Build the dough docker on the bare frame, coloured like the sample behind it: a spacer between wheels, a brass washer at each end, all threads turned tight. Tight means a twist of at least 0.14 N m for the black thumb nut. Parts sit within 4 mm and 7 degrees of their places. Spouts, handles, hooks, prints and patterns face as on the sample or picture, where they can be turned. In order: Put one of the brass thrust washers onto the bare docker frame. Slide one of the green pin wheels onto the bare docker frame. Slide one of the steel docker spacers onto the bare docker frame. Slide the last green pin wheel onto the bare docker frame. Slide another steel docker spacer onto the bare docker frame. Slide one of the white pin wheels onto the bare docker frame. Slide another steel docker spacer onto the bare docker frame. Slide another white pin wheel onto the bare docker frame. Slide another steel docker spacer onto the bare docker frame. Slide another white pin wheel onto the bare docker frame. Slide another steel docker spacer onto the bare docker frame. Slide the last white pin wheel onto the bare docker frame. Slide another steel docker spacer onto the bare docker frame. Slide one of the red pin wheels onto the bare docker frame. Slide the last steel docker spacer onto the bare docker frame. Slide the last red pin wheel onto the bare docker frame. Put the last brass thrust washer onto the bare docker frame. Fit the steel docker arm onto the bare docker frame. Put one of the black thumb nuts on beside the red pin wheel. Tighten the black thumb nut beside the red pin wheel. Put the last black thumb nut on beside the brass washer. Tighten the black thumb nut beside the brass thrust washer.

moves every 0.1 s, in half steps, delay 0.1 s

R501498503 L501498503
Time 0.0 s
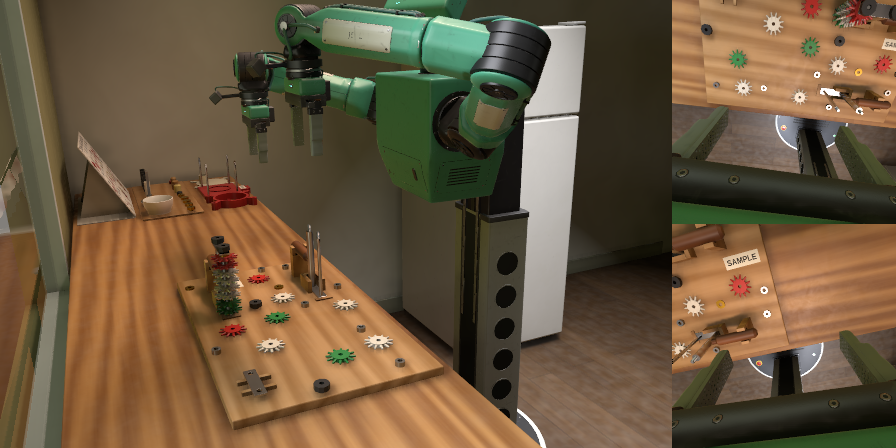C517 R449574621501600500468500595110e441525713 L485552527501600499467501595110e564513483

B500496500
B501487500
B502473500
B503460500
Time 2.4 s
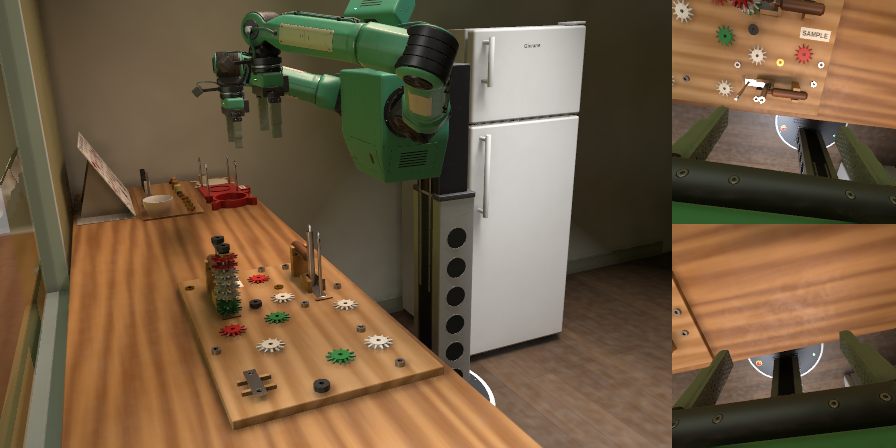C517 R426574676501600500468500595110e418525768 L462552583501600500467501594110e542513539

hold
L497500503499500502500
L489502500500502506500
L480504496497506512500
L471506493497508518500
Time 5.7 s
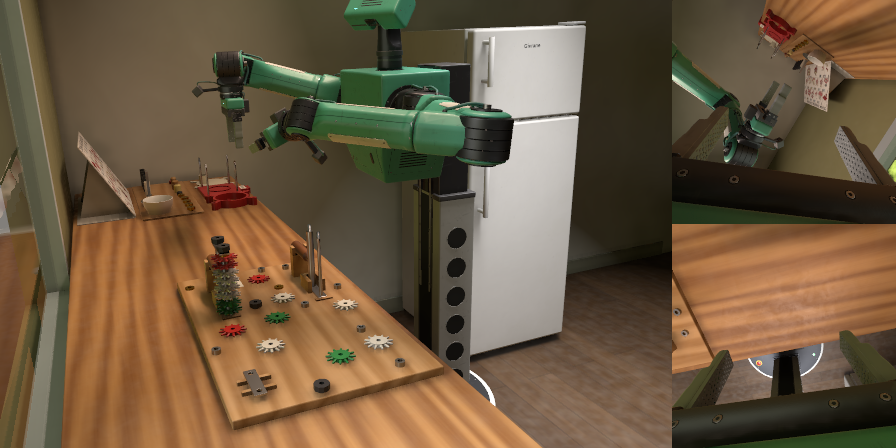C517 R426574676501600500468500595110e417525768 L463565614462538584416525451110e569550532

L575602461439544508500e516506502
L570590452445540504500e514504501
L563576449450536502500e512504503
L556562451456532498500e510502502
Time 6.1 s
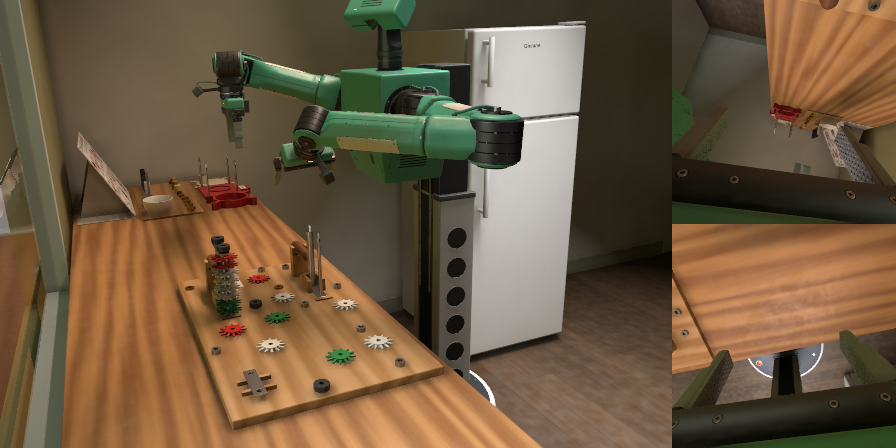C517 R426574676501600500468500595110e418525768 L477586605482569570404503473110e574551533

L548550454463526496500e506502502
L539540460469522496500
L533530466475518497500
L525520473482514497500
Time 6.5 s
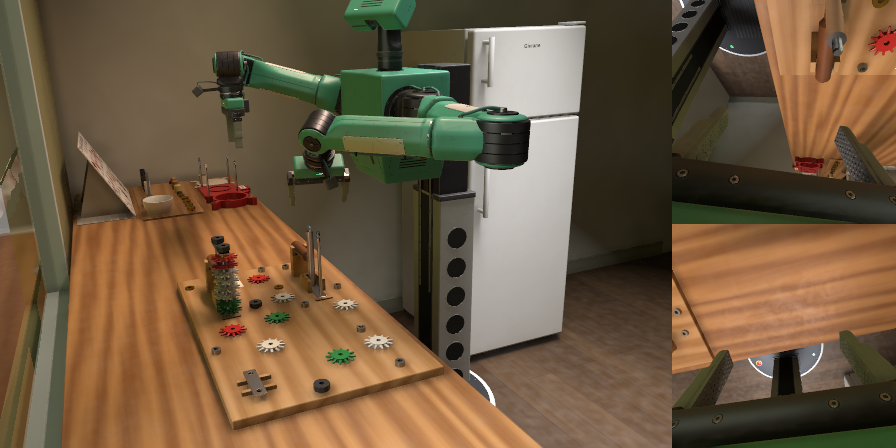C517 R426574676501600500468500595110e418526768 L486597595494585552400499491110e577552534

L517510483488508497500
L509504493493504497500
hold
hold
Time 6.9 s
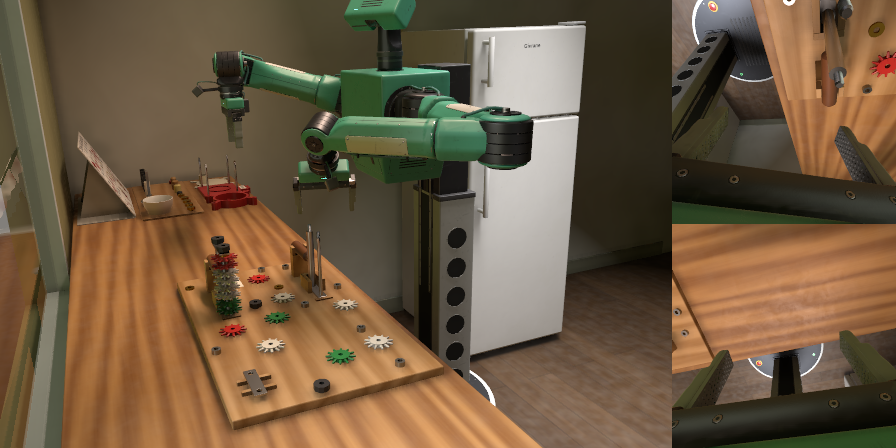C517 R426574676501600500468500595110e418526768 L489599591498589545400500496110e577552534

hold
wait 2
L502496505
hold
L502496505
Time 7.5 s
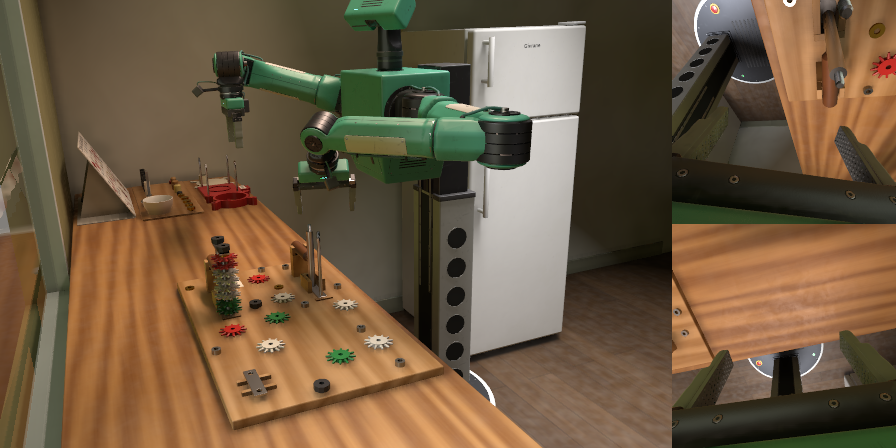C517 R426574676501600500468500595110e418526768 L489599592499589545400500496110e577552534

hold
hold
L480500496499500502460
L454500486499500502460
L427500478500500500460
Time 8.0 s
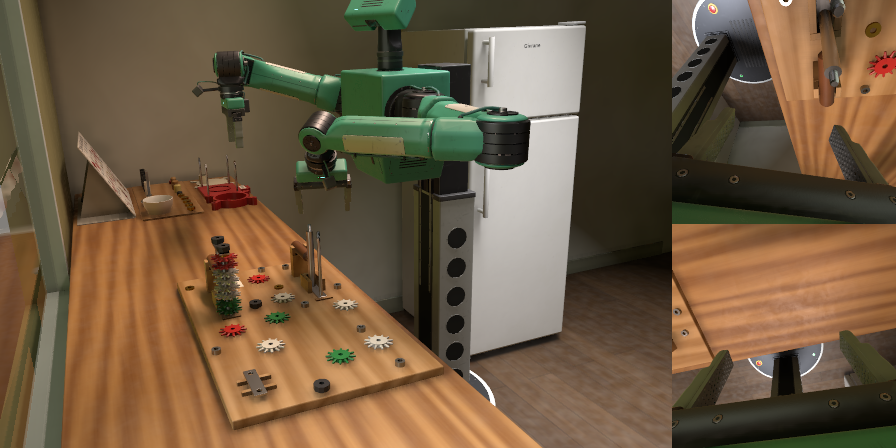C517 R426574676501600500468500595110e418526768 L485599590498589545400500496076e573552533

L410504471500498500460
L408524472500498500478
L420548475
L441574481e437512497
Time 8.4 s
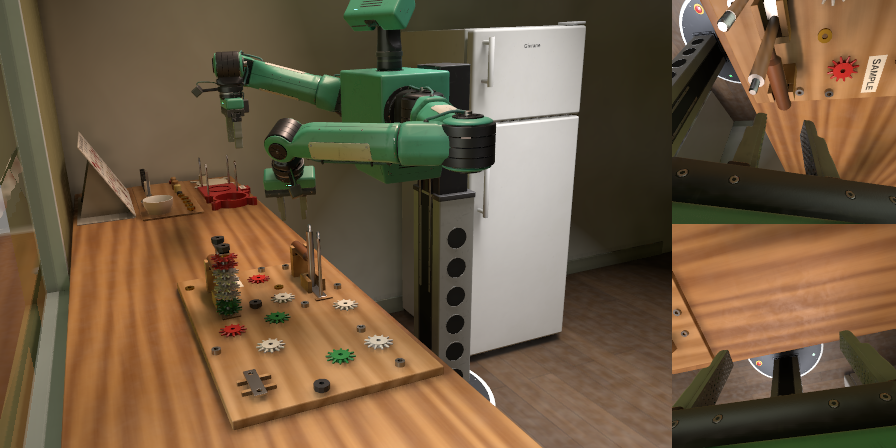C517 R425574676501600500468500595110e418526768 L467604584498589546400500495036e556553531

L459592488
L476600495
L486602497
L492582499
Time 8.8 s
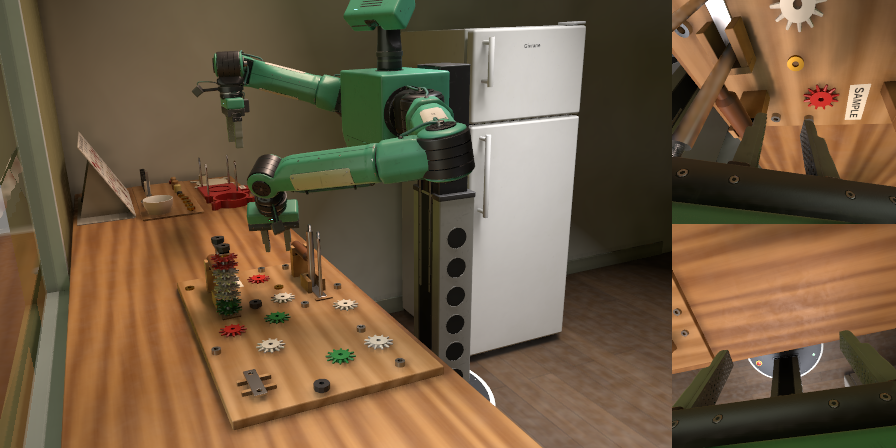C517 R426574676501600500468500595110e418525768 L460625582498589546400500495036e548558531

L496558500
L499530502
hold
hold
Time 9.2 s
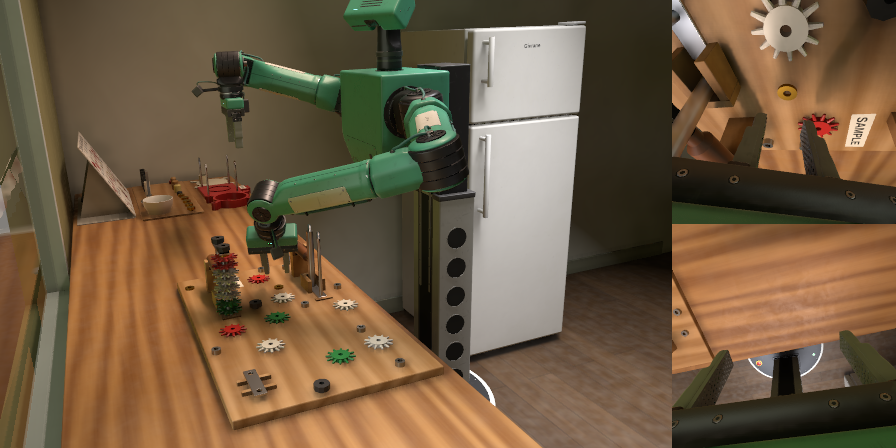C517 R426574676501600500468500595110e418525768 L459633582498589545400500495036e546560531

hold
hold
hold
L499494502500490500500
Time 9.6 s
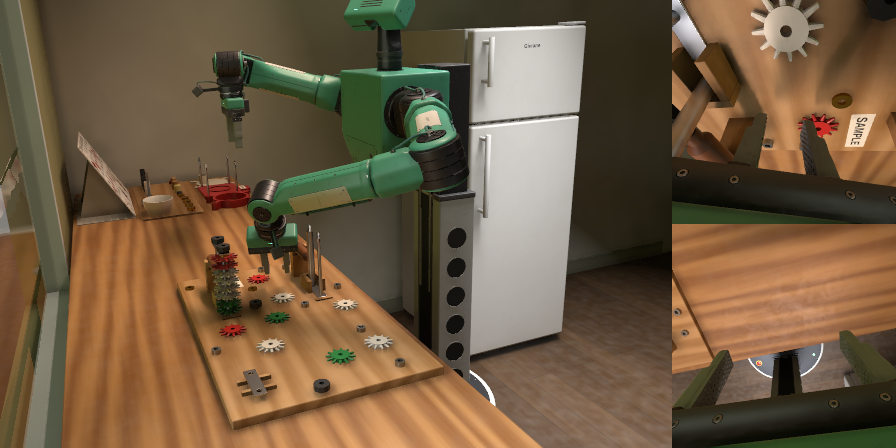C517 R426574676501600500468500595110e418525768 L459633582498589545400500495036e546560531

L496490500499482502500
L493488502499472502500
L490488503500466500500e509490499
L488490502500462500500
